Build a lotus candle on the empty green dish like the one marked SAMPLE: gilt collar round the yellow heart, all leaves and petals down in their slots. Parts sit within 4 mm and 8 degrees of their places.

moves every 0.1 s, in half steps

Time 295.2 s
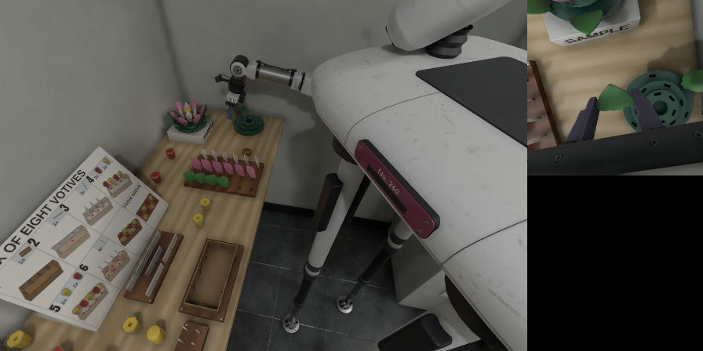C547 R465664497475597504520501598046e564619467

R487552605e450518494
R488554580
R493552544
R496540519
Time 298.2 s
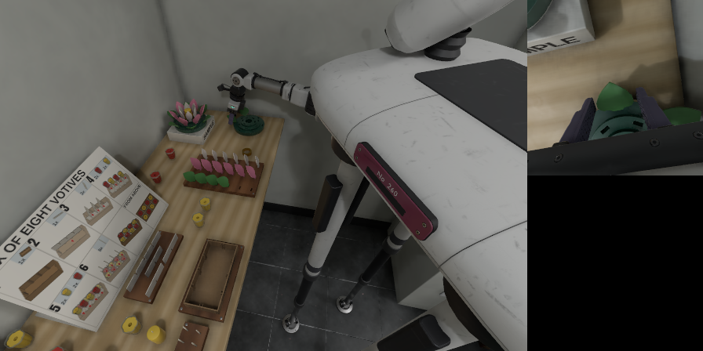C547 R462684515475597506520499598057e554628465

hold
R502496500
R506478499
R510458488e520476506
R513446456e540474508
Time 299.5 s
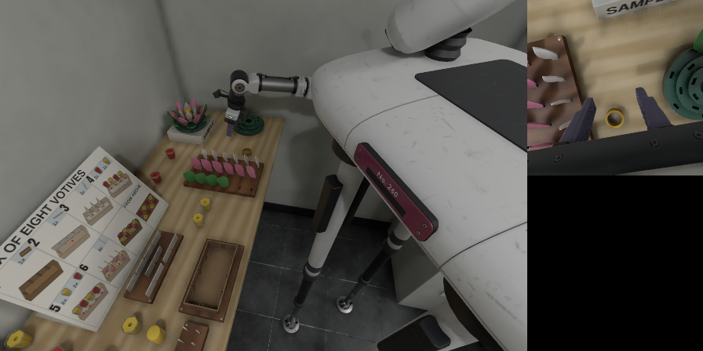C547 R467665466477597505520500598057e570620467

R499492361e480494500
R499498361498500498500e467496499
R497504362496500499500e452498496
R497512362e446502495
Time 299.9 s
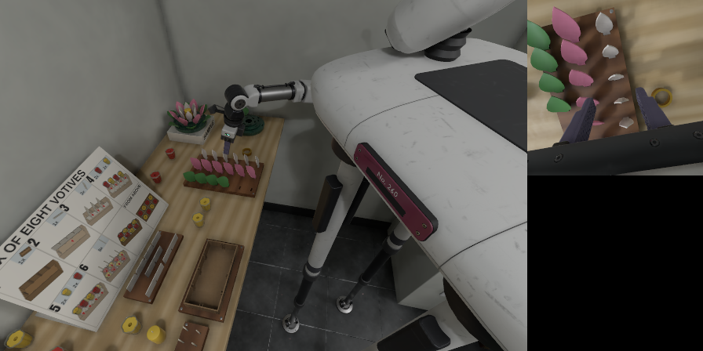C547 R467664437478597504521500598057e563619467

R495520368498500498500e437504493
R492534383e434512489
R489544408498500498500e438518487
R490546445
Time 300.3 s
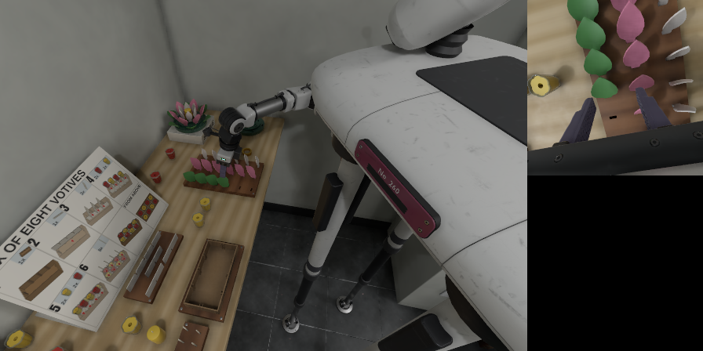C547 R466671413479598503521501598057e550621465

R493540477
hold
R498506500
hold
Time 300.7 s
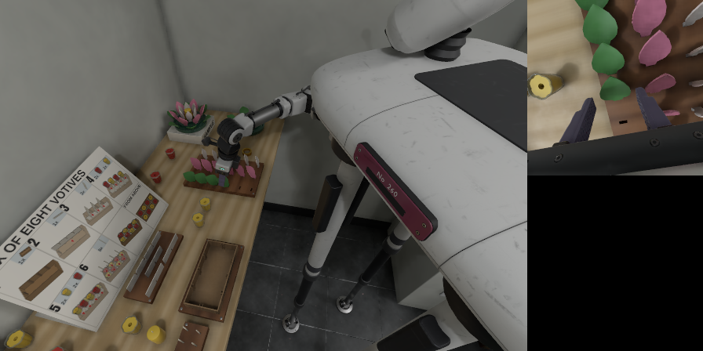C547 R465676410479598503521502598057e548624464

hold
R498510502
R496520501
R494528501
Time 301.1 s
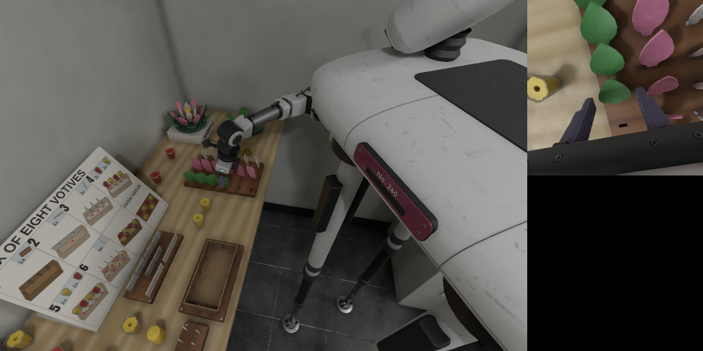C547 R464679410479598502521502598057e548625464

R494528501
R496524501
R496518501502500500486
R498510500
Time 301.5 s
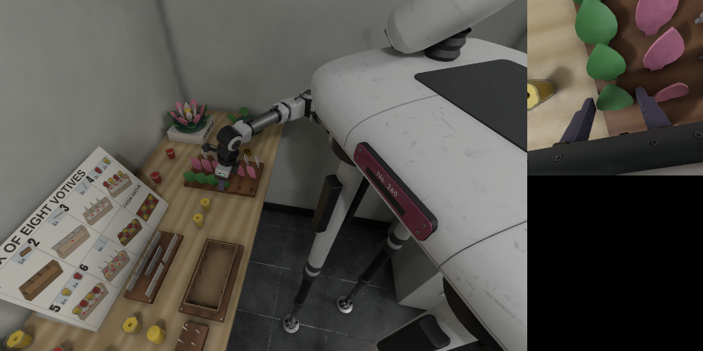C547 R463683410480598503521501598057e547628463

hold
hold
hold
hold
R500496500
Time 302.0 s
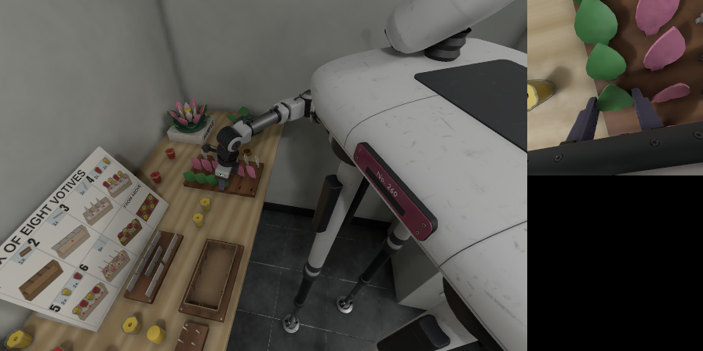C547 R463683410479598503521501598046e547628463

R500480500
R500458502500498500500e498472502
R500430518500490500500e509458506
R503414542500482500500e526456509
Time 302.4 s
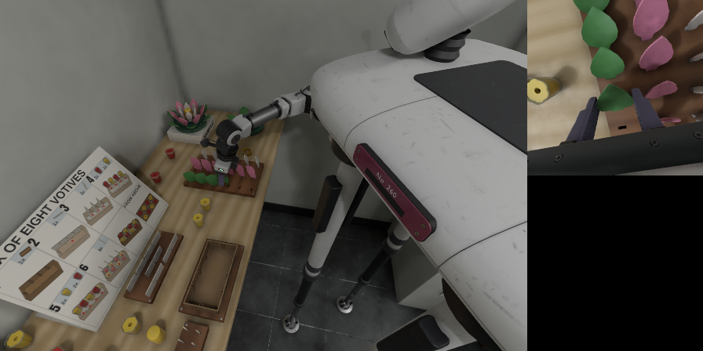C547 R463677411480598503519501598046e547623464

R504420577498472500500e554468513
R506440607500464500500
R508464627500458502500
R509482631500452502500
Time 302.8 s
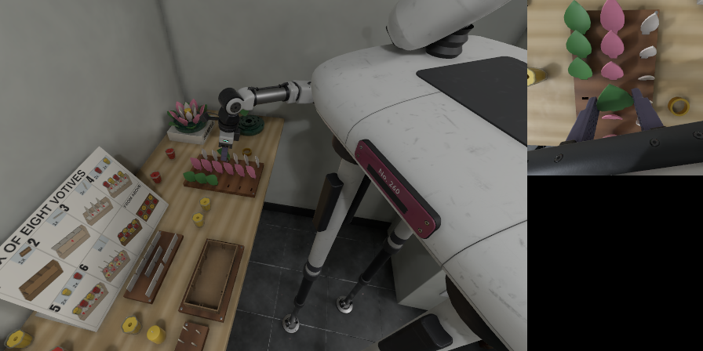C547 R464662432478598497494501600046e560619466

R510494633500448502500
R510504633500448502500e531512502
R510514633500448502500e518512500
R510518633500448502500e502512500
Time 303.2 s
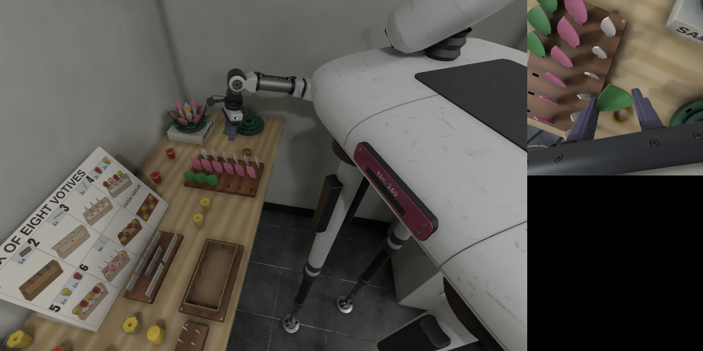C547 R466662460479597489458501591046e567622467

R509526631501452504500e494508499
R510534627500456502500
R508540615500464502500
R506546595500472502500
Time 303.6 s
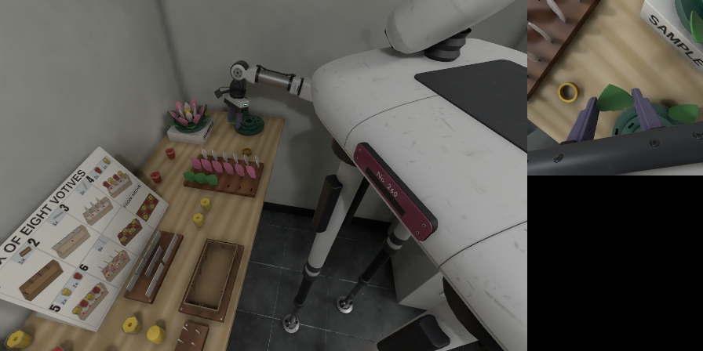C547 R468669486481596481432501573046e563624466

R505548562502482502500
R503540532502490500500
R498524511
hold
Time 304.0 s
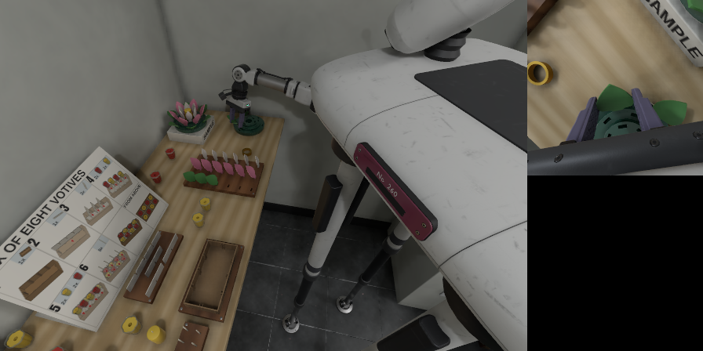C547 R469677495482596480426500567046e559628466

R500502500502500500500
R500500500
hold
R500504500
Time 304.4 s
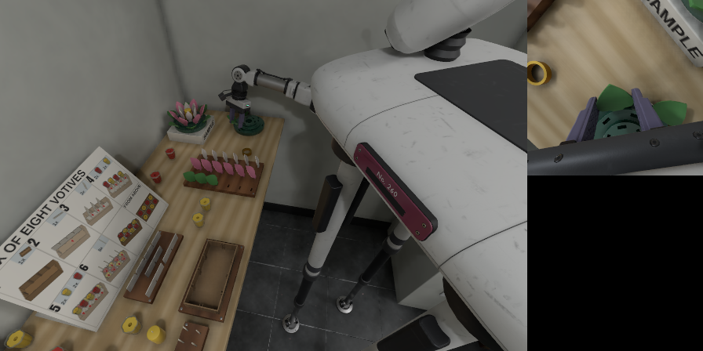C547 R469677495482596480426500567046e559628466

R502508498500500502500
R502512498
R502510500e504500501
R500510498e504500499
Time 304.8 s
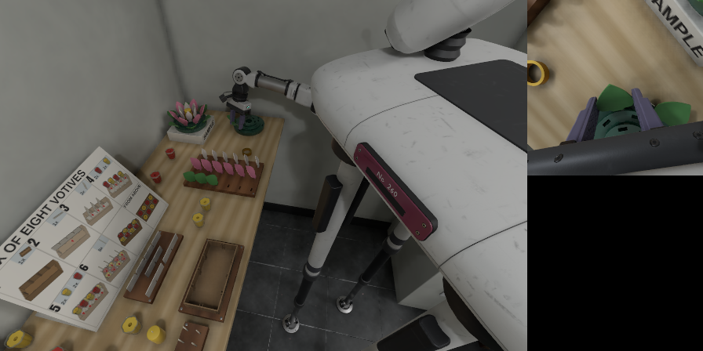C547 R469679495481596480426499567046e560629466

R500510500e500502500
R500512500e498502500
R500512500e500502500
R500510500e498504500
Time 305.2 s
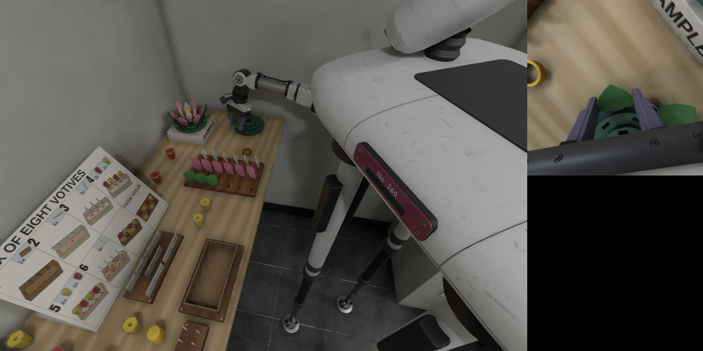C547 R469681495481596480426499567046e560629466

R500510500
R500510500
R500510500
hold
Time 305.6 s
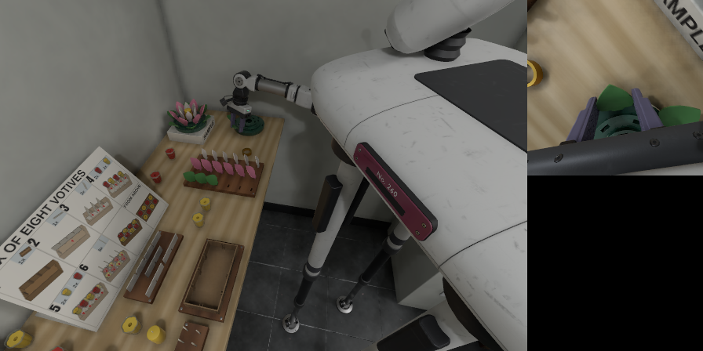C547 R469684495481596480426499567046e560630465

hold
hold
R500502500500500500511
hold
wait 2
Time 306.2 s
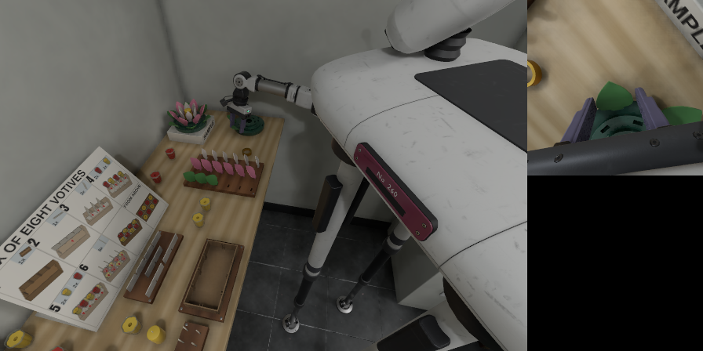C547 R469684495481596480426499567057e560631465

hold
hold
R500488502
R503472505
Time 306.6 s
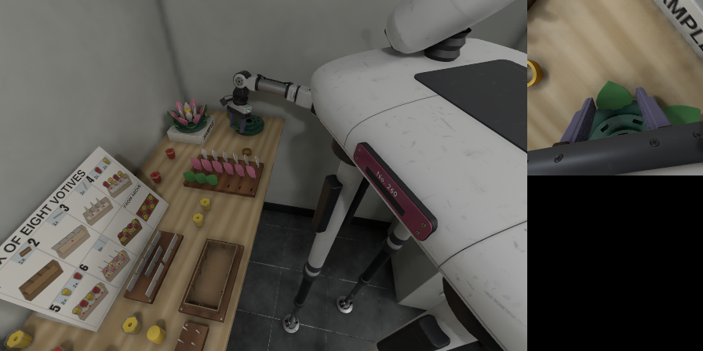C547 R469682495481596480426499567057e560630465

R504454489500504500500
R502440461500512500500
R495440426500522500500e534480505
R487450399502532498500e531480504
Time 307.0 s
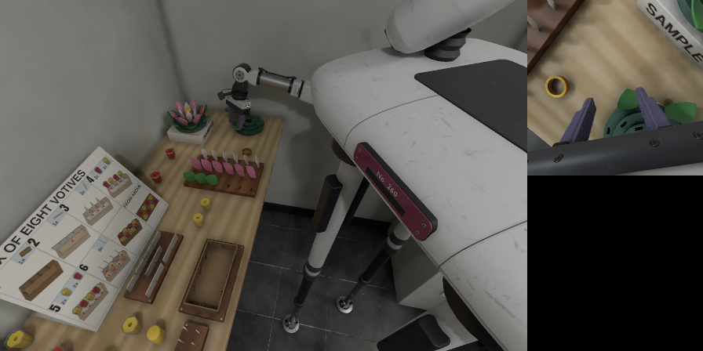C547 R469671485479596483434499575057e565626466

R483466379502540498500e519488502
R479474374500546498500e511486502
R477480372500550498500
R477486372499552496500
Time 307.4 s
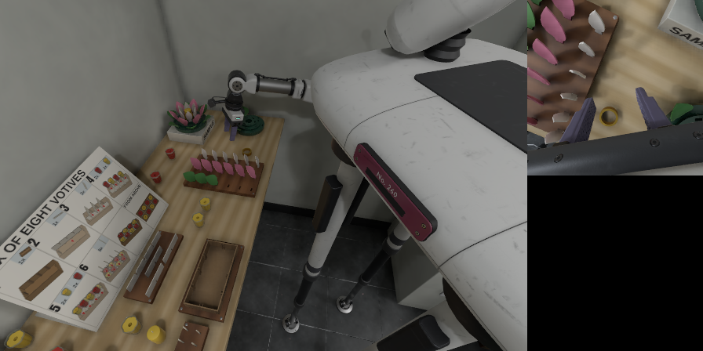C547 R465665458478597491462499593057e567623467

R475490370500554498500
R473496371498554498500e450486496
R473502373498550498500e433482492
R471512373497546496500e424486489
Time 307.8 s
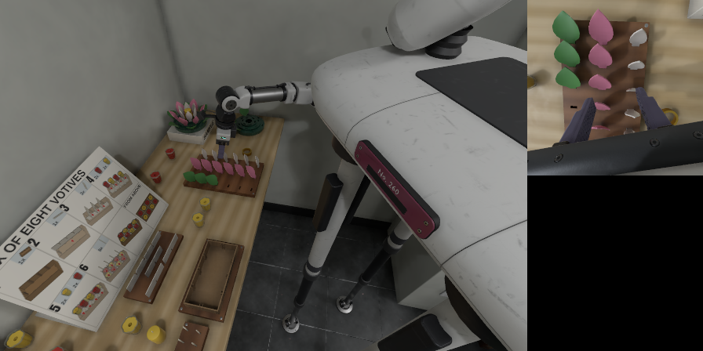C547 R459665431478598499498500600057e557620466

R471526381498540498500
R473538399498532498500
R477544429498524500500
R484546463500514500500
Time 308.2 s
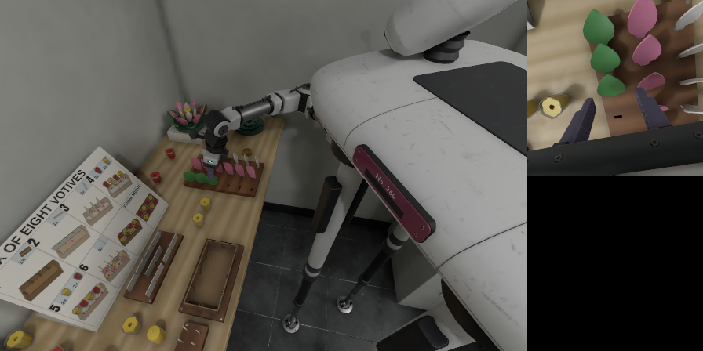C547 R454673413480598503519501598057e541622462

R492534489500506500500
R496516499
hold
hold
hold
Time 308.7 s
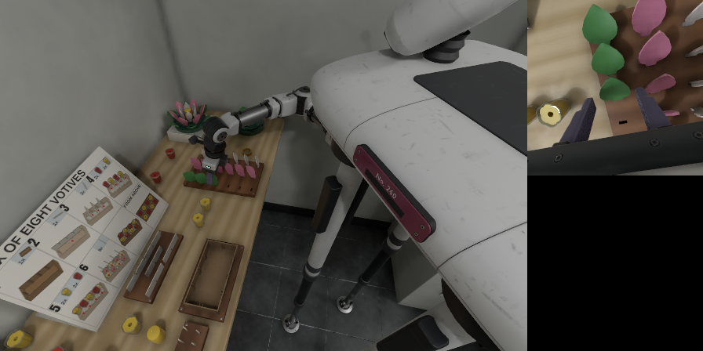C547 R453676412480598503521501598057e539624461

R498510500
R496520501
R494528501e498506498
R494528501
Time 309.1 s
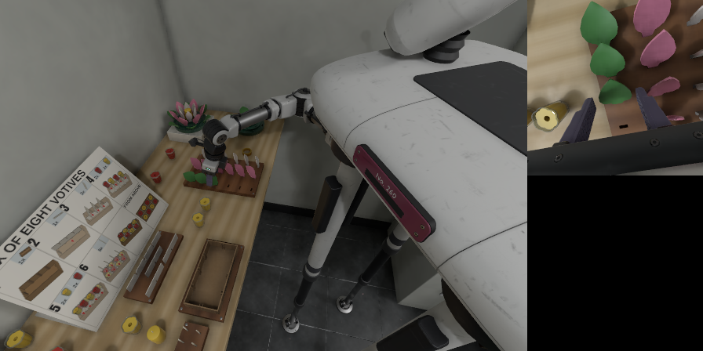C547 R453679412480598503521502598057e539626461

R496524501
R496518501500500500486
R498510500
hold
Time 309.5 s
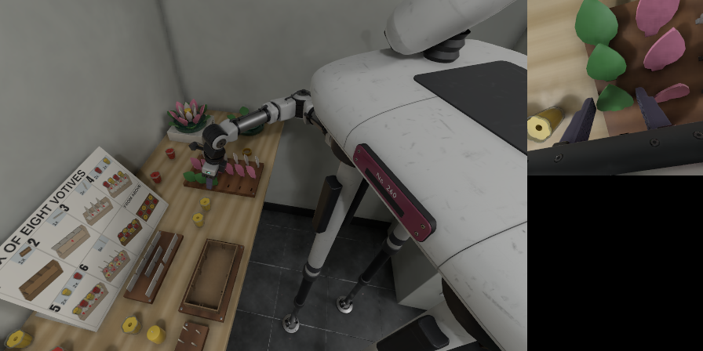C547 R452683412480598503521501598057e539627461

R500500500
hold
hold
R500496500
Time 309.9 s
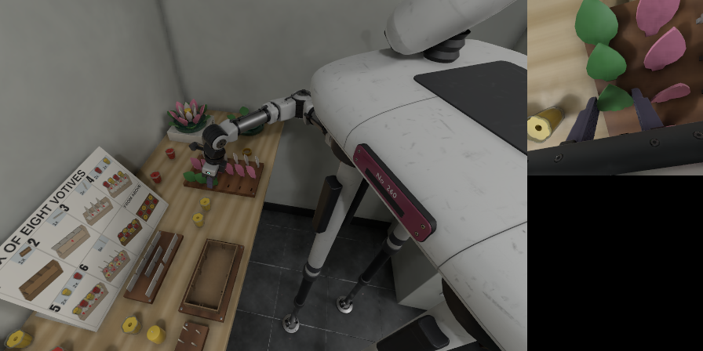C547 R452683412480598503521501598046e539627461

R500482500
R500462502500498500500
R504434511500486500500
R514414528500470500500e532458514
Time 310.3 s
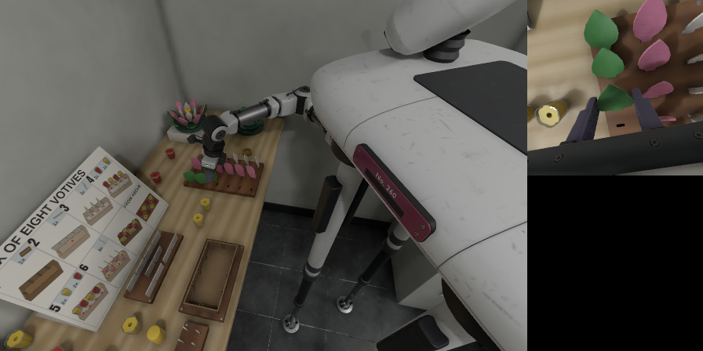C547 R452676413480598502517501599046e539624461

R526412556500454500500e557458521
R537422580500440500500
R545440599500428500500
R551456608498420500500
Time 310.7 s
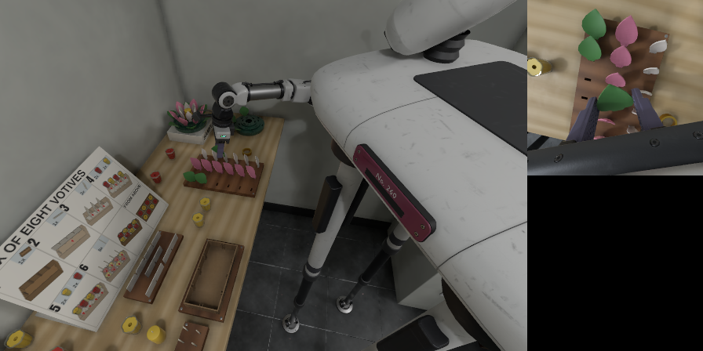C547 R461658432479598492469501595046e554618465

R554472611498414500500e571508509
R555482613498408500500e554508505
R555492615500406502500e537508502
R557502615498406500500e525508501
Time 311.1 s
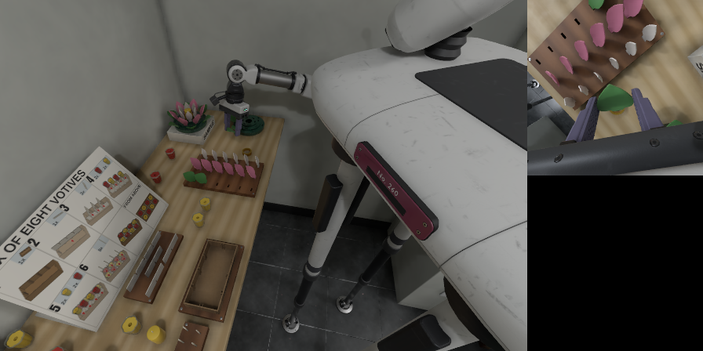C547 R470655452485597481423501563046e566620467

R559512616498408500500e515496501
R557522615498412500500
R556538611500420500500
R551552604500426500500
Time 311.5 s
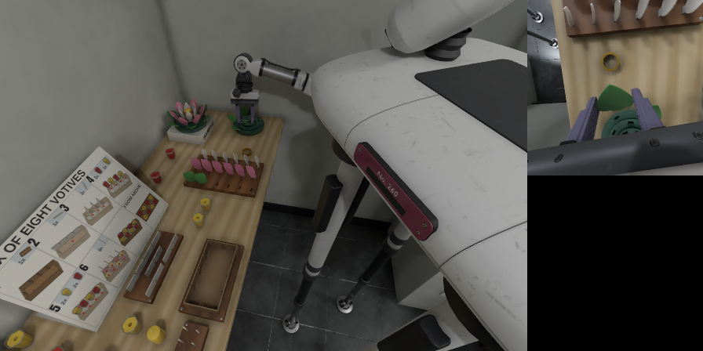C547 R484661479500596474400500500046e568621467

R541568587500440500500e496472501
R530576563500454498500e496478499
R518564537502470500500e496504499
R505550513502482500500e492520500
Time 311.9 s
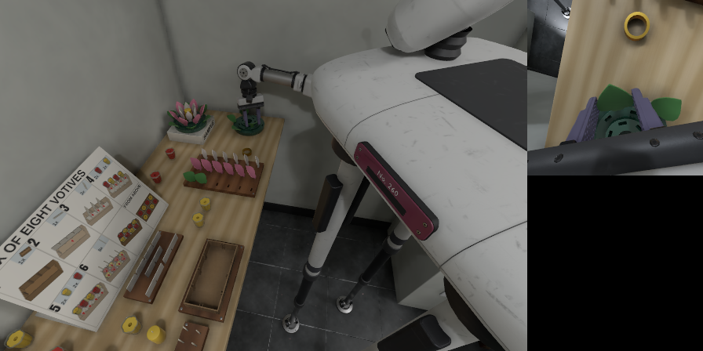C547 R489674490507596474404500472046e566620467

R501526504
hold
hold
R500500498500500500500
hold
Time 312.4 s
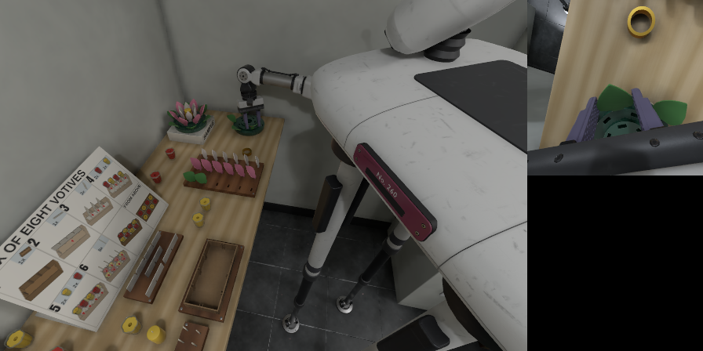C547 R489677490508596475405500469046e566621467

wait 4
R500502498
R502506498498500500500
R504510499
R504512499
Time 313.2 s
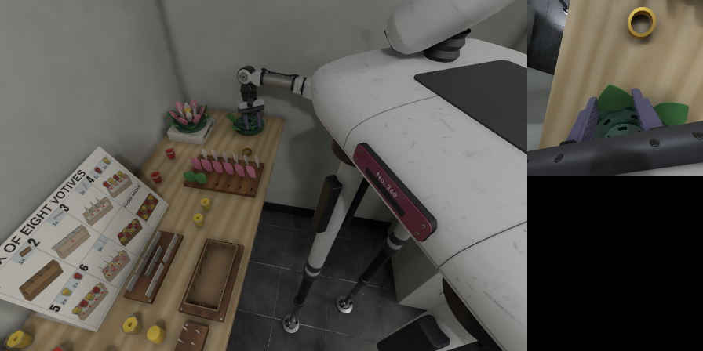C547 R489678490508596474405500469046e566622467

R502512500
R500512500
R500510500
R500510500
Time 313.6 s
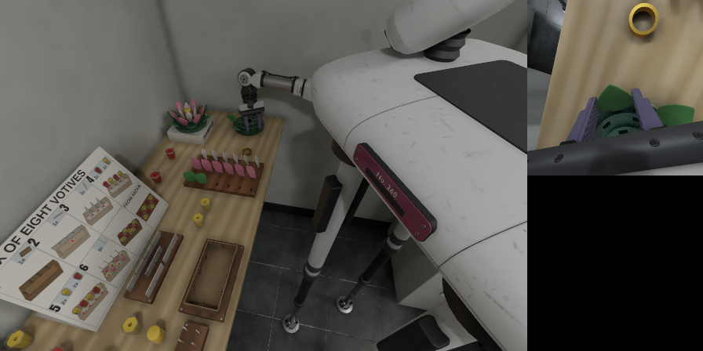C547 R490680490508596474405500469046e567624467

R500510500
R500512500
R500512500
R500510500
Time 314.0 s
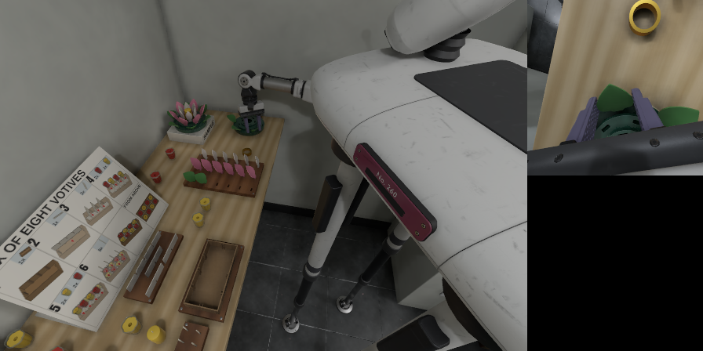C547 R490683490508596474405499469046e567625467

R500508500
hold
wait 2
R500500500500500500511
hold
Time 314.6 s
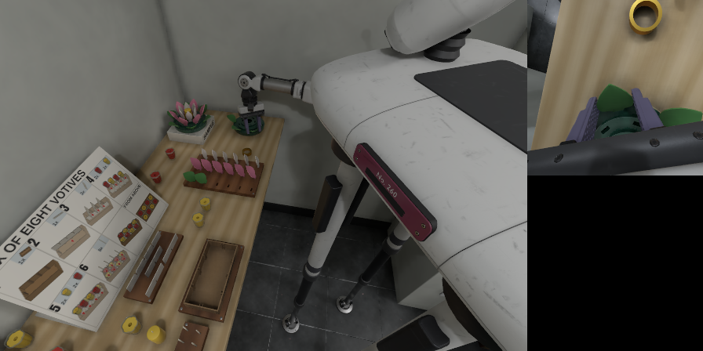C547 R490684490508596474405500469046e567625466

hold
hold
hold
hold
R498490502
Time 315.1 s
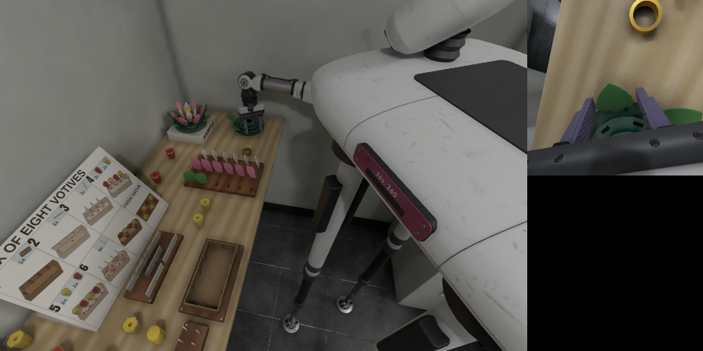C547 R490684490508596474405500469057e566625467

R498470509
R487446499500510502500e495470503
R470426474502526502500
R452424439502546502500
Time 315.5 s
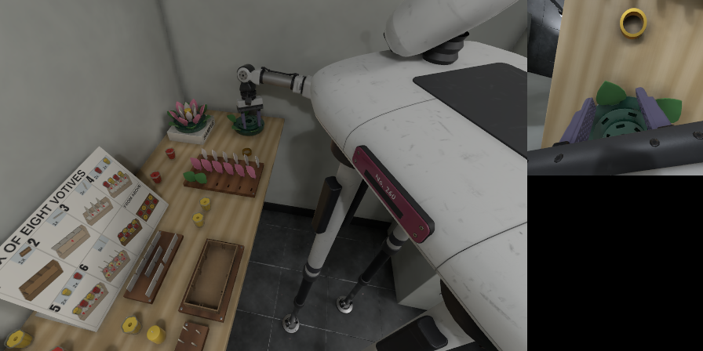C547 R487674489505596474403499477057e566620467

R438438409502566500500
R432460390502582500500e506484501
R430474380502592500500e502486502
R432482380502596500500e494480499
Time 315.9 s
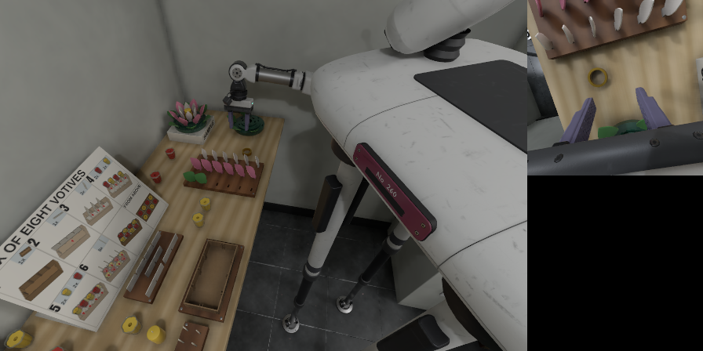C547 R474663467492597477405500531057e566617467

R433492385502598500500
R434496389502598500500
R436500389500598500500e450474494
R435508385500596500500e430464488
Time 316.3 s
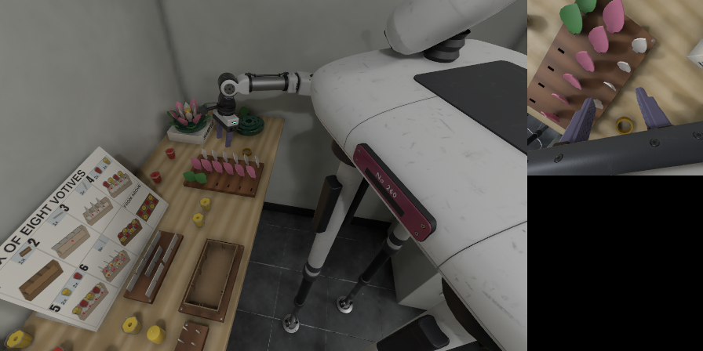C547 R460662443481597488448501585057e559612466

R434516383500592500500
R435528387498584500500
R439540403498570500500
R449550423498554500500e416506471
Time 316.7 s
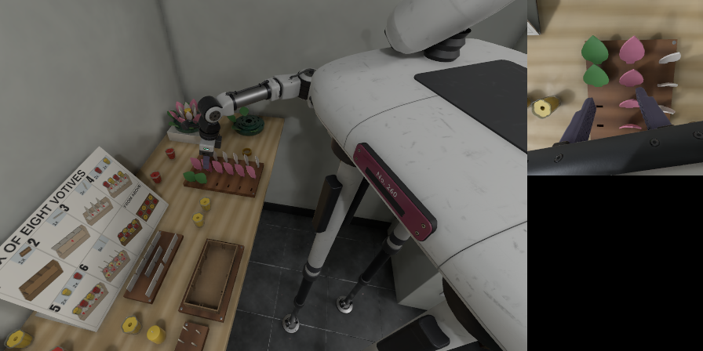C547 R447668421479598500505501600057e540608461

R466550454498534500500
R482540483500516500500
R493522497500506500500
hold
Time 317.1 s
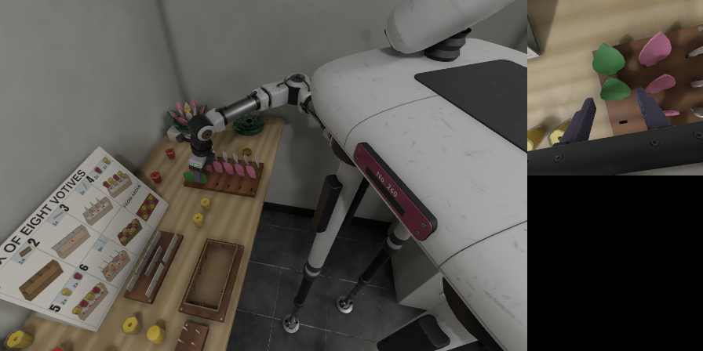C547 R442676414480598503521501598057e531611458

hold
hold
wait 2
R502500502
hold
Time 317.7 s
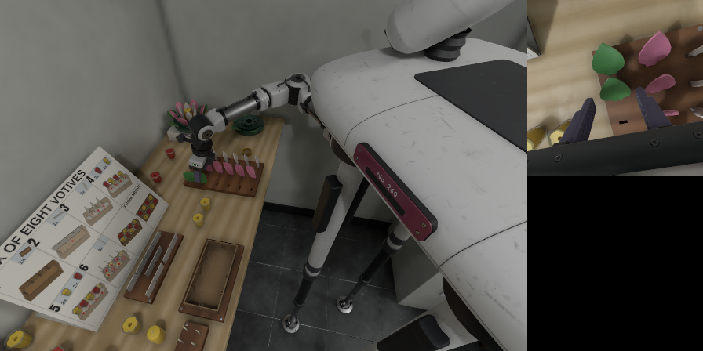C547 R442676415480598503521501598057e532611458

R500500502
hold
hold
R498510500
R496522501
